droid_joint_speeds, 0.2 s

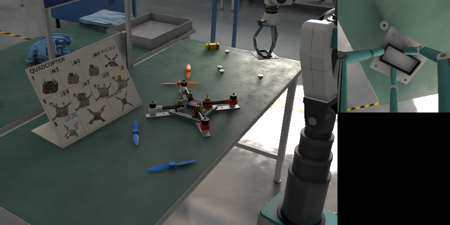R joints 101 76 -95 129 92 -90 87, 465 -350 107, 0 0 -100, 82 -57 0, 45, tips 0 -29 198, 25 14 199, -25 15 199. Torso joints 299. Base. Camera -512 1300 817, 62 -62 -49, -71 -71 0

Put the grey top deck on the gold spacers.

[0.06, -0.51, -0.02, 0.23, 0.07, 0.10, 0.33, 0.83, 0.000, 0.000, 0.000, 0.000, 0.000, 0.000, 0.000, 0.000, 0.000, -0.004, 0.000, 0.000, 0.00]
